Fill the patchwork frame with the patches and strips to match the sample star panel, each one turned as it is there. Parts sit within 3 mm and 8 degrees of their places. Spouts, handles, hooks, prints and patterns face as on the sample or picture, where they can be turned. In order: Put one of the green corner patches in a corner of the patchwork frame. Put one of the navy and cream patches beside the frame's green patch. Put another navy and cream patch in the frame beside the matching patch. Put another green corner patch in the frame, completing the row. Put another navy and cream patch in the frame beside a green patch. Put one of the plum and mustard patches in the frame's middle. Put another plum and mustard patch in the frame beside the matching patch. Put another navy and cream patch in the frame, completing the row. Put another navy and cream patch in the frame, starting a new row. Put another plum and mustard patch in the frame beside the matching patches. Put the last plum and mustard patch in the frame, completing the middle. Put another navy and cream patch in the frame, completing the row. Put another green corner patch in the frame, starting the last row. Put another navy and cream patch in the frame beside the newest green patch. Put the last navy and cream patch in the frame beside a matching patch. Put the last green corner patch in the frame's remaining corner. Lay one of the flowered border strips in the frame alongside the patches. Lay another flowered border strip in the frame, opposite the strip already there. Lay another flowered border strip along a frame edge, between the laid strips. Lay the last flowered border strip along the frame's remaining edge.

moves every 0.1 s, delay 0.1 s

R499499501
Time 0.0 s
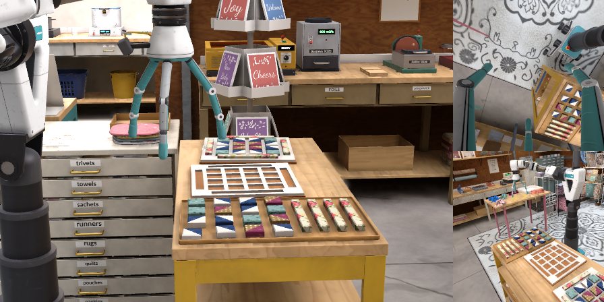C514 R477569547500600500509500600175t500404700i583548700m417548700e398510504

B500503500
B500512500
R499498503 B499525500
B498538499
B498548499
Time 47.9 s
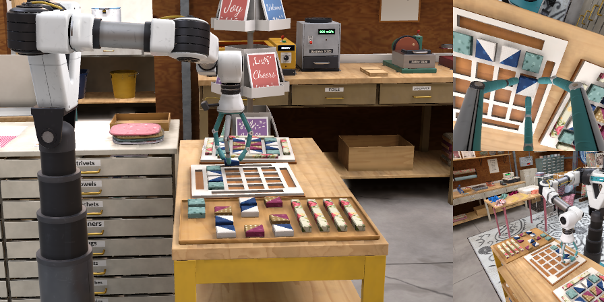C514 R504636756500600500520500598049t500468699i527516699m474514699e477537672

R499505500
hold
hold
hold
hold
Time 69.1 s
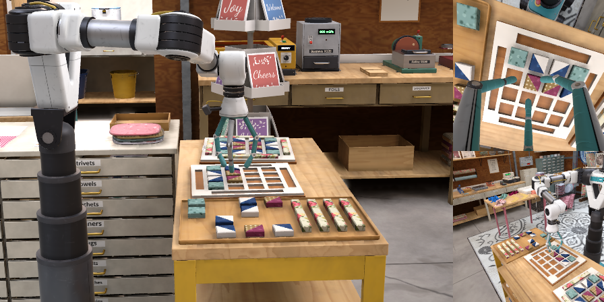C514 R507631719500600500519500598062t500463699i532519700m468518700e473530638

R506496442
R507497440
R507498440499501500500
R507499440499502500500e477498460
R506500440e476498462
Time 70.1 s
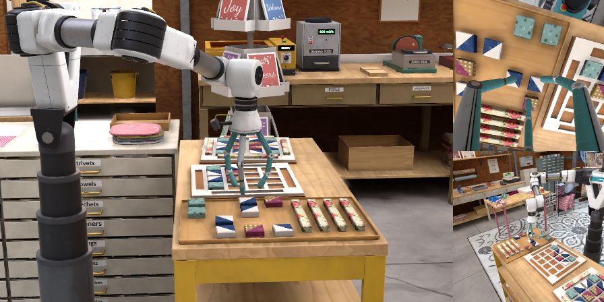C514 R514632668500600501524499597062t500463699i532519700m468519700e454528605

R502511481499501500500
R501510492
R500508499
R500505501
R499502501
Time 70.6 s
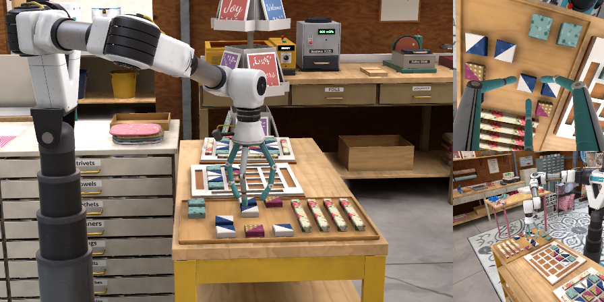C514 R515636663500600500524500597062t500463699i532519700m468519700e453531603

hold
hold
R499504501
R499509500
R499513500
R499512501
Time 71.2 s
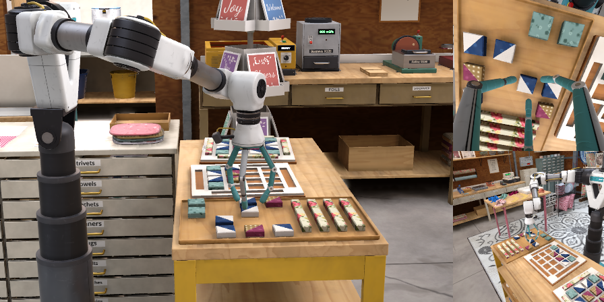C514 R515639662500600500524500597062t500463699i532519700m468519700e453532604

R499508501
R499505501t500503500i497498500m502498500
R499501501t500505500i496497500m504497500
Rt500505500i495497500m504497500
R499498501t500505500i495497500m505498500
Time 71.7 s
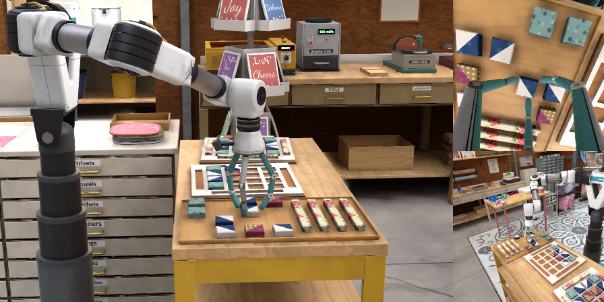C514 R515642662500600500524500597054t500467699i529517700m471517700e453534604

Ri496498499m504498499
Rt500505499i492496498m508496498
R499496501
R499490501
R499483501i493496498e499491498
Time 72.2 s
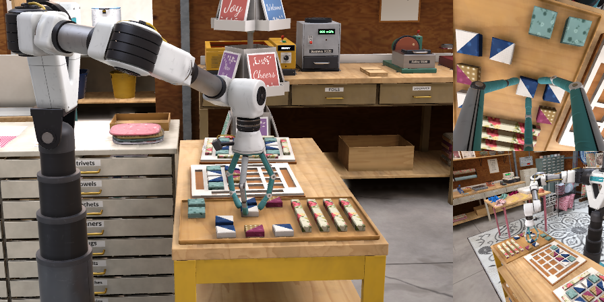C514 R515641662500600500524500597049t500469699i527516700m473515699e453533604

R499477502e498488497
R499474505e498485498
R498476512500499500500
R496481522
R493488537
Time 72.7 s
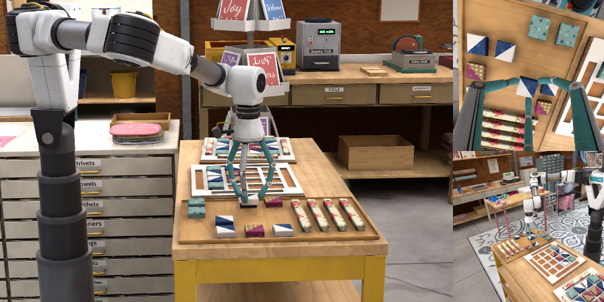C514 R514632664500600500524500597049t500469699i527515699m473515699e453528604

R493492550500499500500
R491495559e524500530
R490498564500498500500e526501535
R489499565e526502538
R489500565e525504540
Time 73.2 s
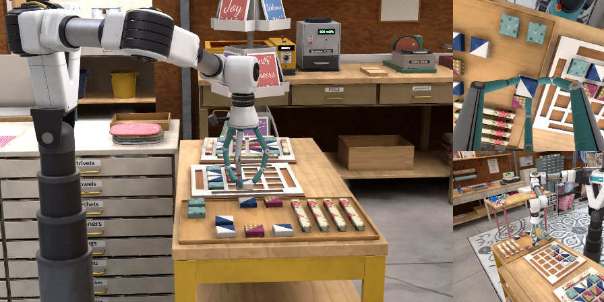C514 R511630687500600500522500598049t500469699i527515699m473515699e463528617

R490502561500499500500
R491504555
R493507543501498500500
R494509530
R497510517
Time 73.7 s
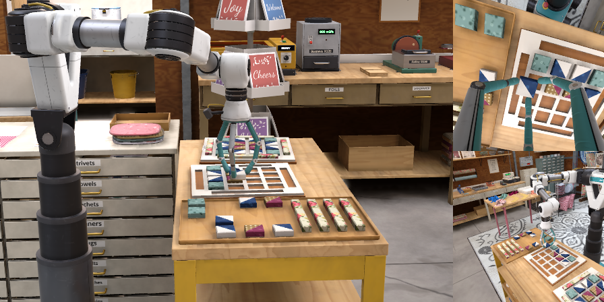C514 R507632710500600500520500598049t500469699i527516699m473515699e471531632

R498510508
R499510502
R499509501
R499507501
R499505501
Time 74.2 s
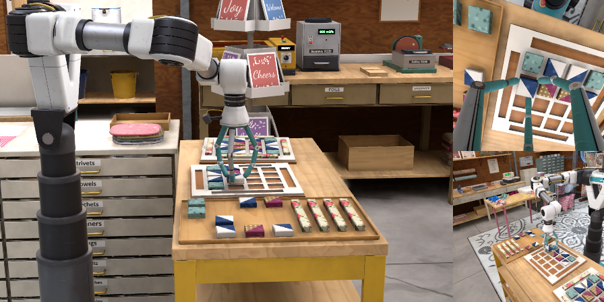C514 R507637713500600500520500598049t500469699i527515699m473515699e471534634

hold
hold
hold
R499502501
R499505501499500500500
R500506501
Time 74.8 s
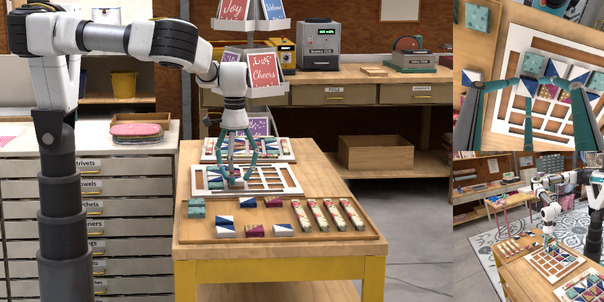C514 R507638713500600500520500598049t500469699i527515699m473515699e471535634

R500504501
R499502501
R498501500
hold
R499499501
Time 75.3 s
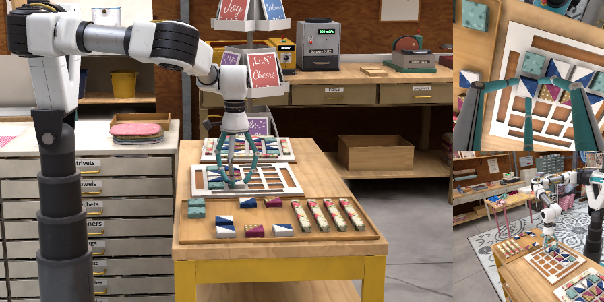C514 R507640713500600500520500598049t500469699i527515699m473515699e472536634

hold
hold
R499501501t500502499i497498499m503498499
R499502501t500499500i500500501m500500501
R499502501i501501500m499501500
Rt500498500i501501500m499501500
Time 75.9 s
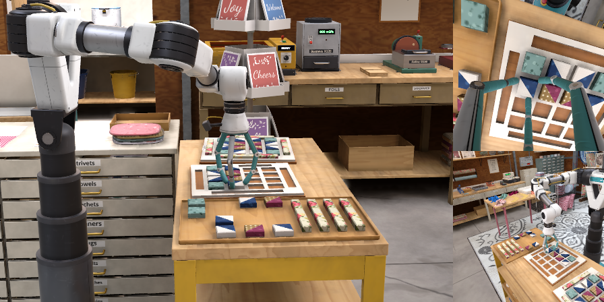C514 R506641713500600500520500598052t500468699i528516700m472516700e472536635

Rt500498500i501501499m498501499
R499496501m499501500e500496500
R499490501e500492500
R500484501i501500500
R499479500
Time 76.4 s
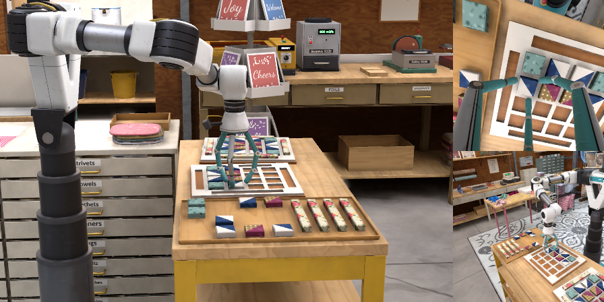C514 R507639713500600500520500598055t500466699i529517699m471517699e472534635

R500477496t500497500i503502500m497501500
R502478486t500496500
R505483473
R507489458m499501500
R510494447e481492463
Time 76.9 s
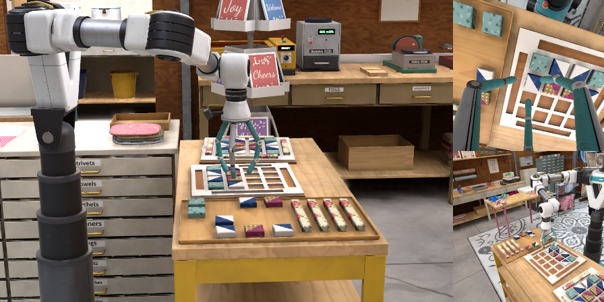C514 R508631705500600500520500598062t500463699i532519699m468518699e469530627

R512499441500499500500
R511504442
R508508452
R506510465
R504510481
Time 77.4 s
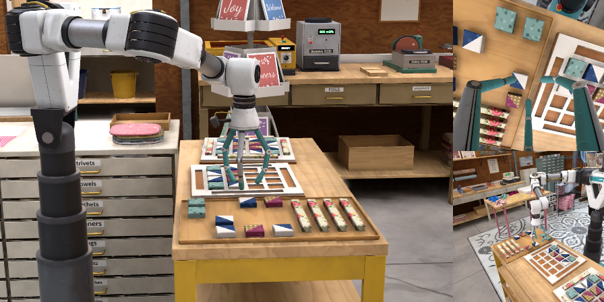C514 R513633682500600500519500598062t500462699i532519699m468519699e461529613

R502510492
R500508499
R499506501
hold
hold
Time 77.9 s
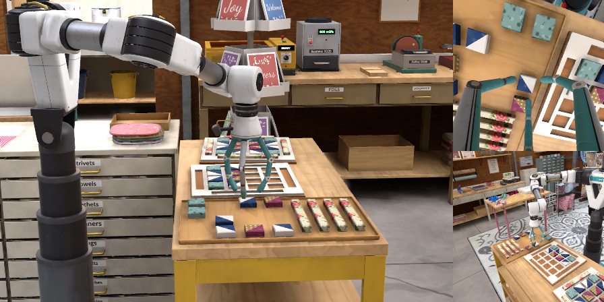C514 R514637680500600500519500598062t500462699i532519699m468519699e460531613

hold
R499504500
R499510500
R499513500
R499512501
R499508501
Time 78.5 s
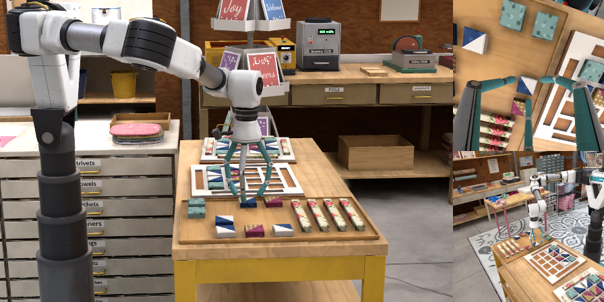C514 R514640679500600500519500598062t500462699i532519699m468519699e460534613

R499505501t500502500i498499500m502499500e500501500
R499501501t500504500i497498500m504498500
Rt500504500i497498500m504498500
Rt500504500i497498500m504498500
Rt500505500i497498500m504498500
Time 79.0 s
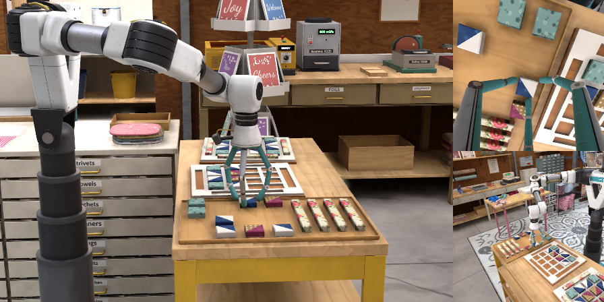C514 R514642679500600500519500598054t500466699i529517699m471517699e461534613

R499498501i497498500m503498500
R499496501i496498500m504497499
R499490501t500504499i493496499m507495498
R499483501m507496498
R499477502t500506498i493496498m508496498
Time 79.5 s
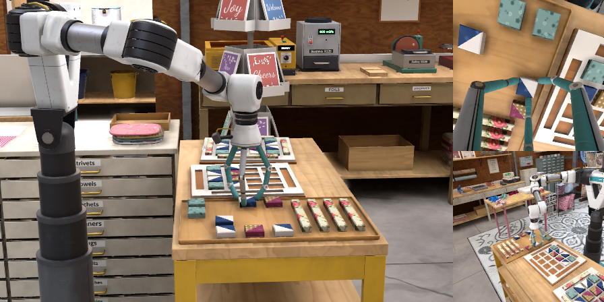C514 R514640679500600500519500598049t500469699i527516699m473515699e460533613

R500474505t500506499
R500476513i493495498
R501481523
R502487539e516495524
R503492552e521497534
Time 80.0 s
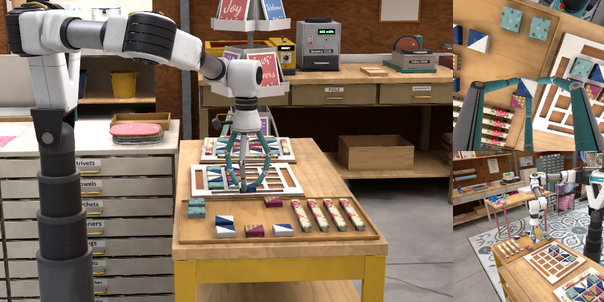C514 R514631684500600500519500598049t500469699i527516699m474515699e463529616

R503496562e525500544
R503498567e524503548
R503499569e523505552
R504499569e521507555
R504499569e518508556
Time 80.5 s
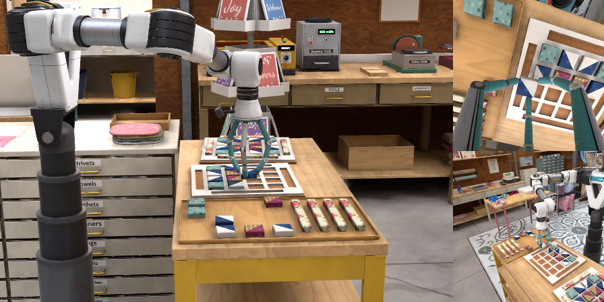C514 R515630711500600499519501598049t500469699i527516699m474515699e473529638

R504499569e515508558
R503499568e512509559
R503500568501501499500e509509561
R503502564
R503504558
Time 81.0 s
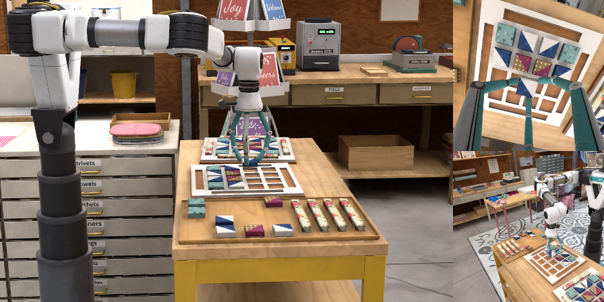C514 R517630741500600500519501598049t500469699i527516699m474515699e478533665

R502507545
R501509532
R501510517
R500511507
R499511502
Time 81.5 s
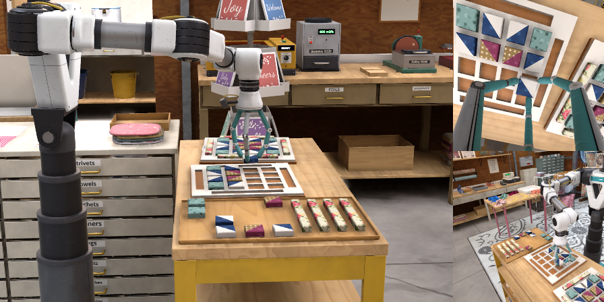C514 R518634757500600500520500598049t500469699i527516699m474515699e477538678

R499509501i492496498m507496499
R499507501
R499505501
hold
hold
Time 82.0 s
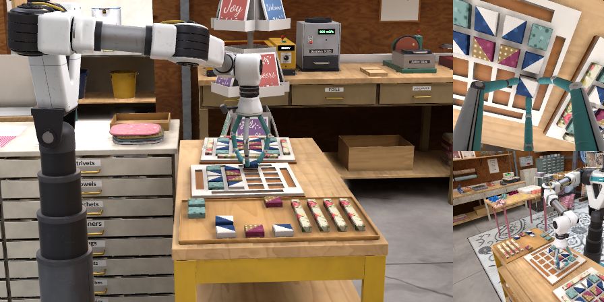C514 R518638757500600500520500598049t500470699i527516699m474515700e477540678

R499499500
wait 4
R499499500
hold
hold
hold
R499503500499500500500
R500505500
R500506501e499502505
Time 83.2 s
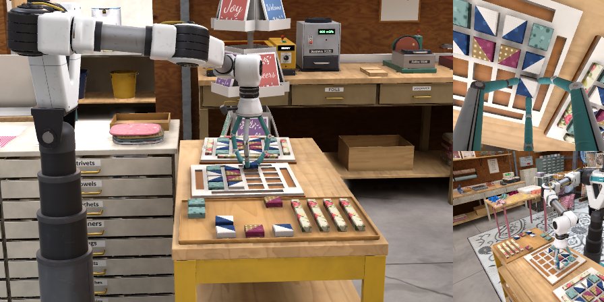C514 R518639756500600500520500598049t500470699i527516699m474515700e477540678

R501504501
R499502501
R498501500
R498500500
hold
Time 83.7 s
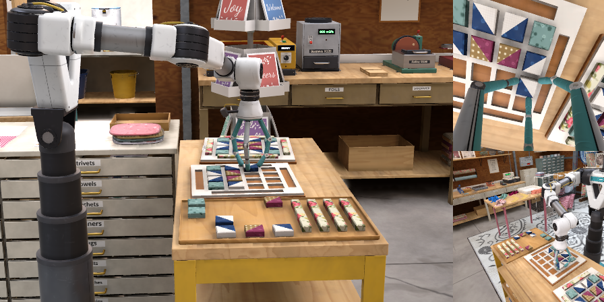C514 R518640756500600500520500598049t500470699i527516699m474516700e477541679

R499499501
hold
Ri493494498m508497498
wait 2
R499501501t500502499i496498499m504498499
R499502501t500501500i499500500m499500500
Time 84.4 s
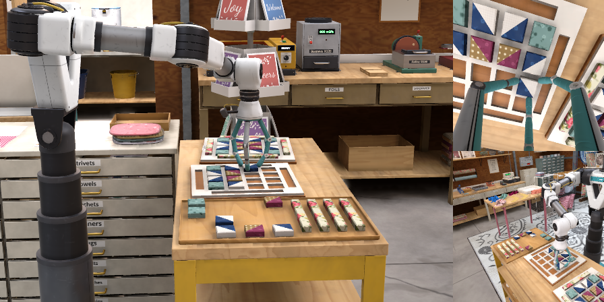C514 R518641756500600500520500598049t500470699i528516699m474516699e477541679

Rt500499500i500501500
Rt500498500i501501500m498501500
Rt500498500i502501500m498501500
R499497500
R499491500t500499500i501500500m498501500
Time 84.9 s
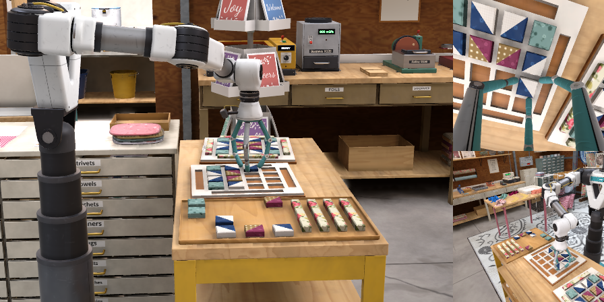C514 R518641756500600500520500598054t500467699i530518699m471517700e476541679

R500484500t500499500m499500500
R500478500t500499500
R500476496t500496500i502501500m497501500
R501479486
R503483474i502501500e502487475
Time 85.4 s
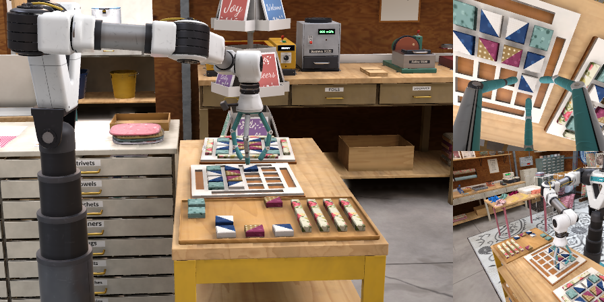C514 R519633755500600500520500598060t500463699i531518699m469518699e477537676

R505488459e501489462
R507492448500499501500e499490454
R508496441e497494450
R508498439e495496451
R508499438e493497452
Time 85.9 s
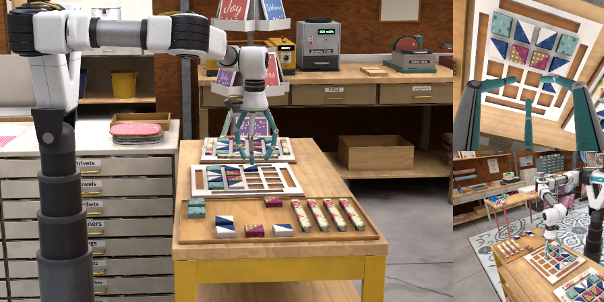C514 R522630733500600500519500598061t500463699i532518699m468519699e477532656

R508498438500499500500e491496453
R508499439e489496455
R508499439e488497458
R508500439499499500500e485498458
R508500439e485500461
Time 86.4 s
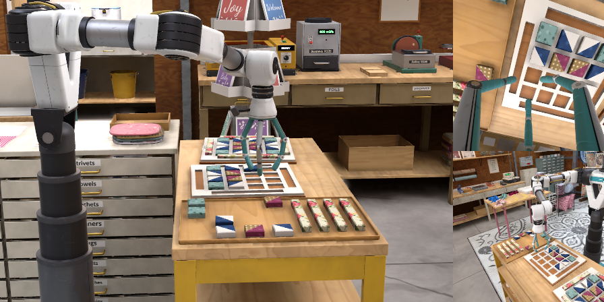C514 R527630706500600500518500598061t500463699i532518699m468519699e472530636

R508503441e485500465
R508505444
R506508454500499500500
R504510465
R502511480
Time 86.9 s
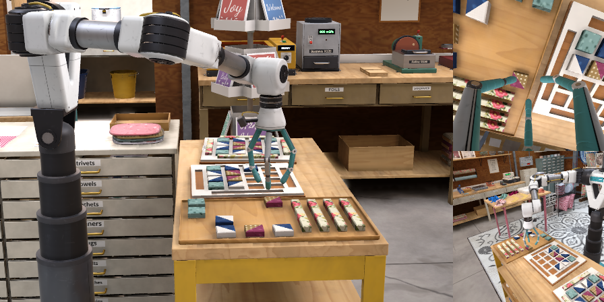C514 R530633683500600500516500599061t500463699i532518699m468519699e466531623

R501510492
R500507499
R499505501
R499502501
hold
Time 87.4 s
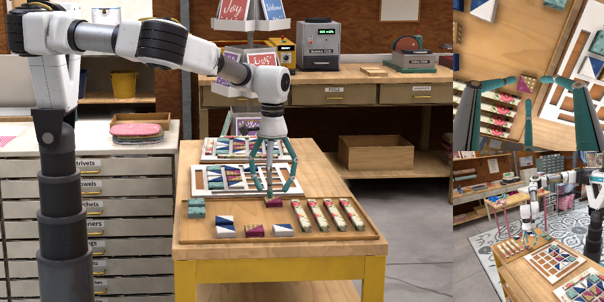C514 R531637680500600500516500599061t500463699i532518699m468519699e466534622

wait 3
R499504501
R499509501
R499513501
R500512501
R500508500
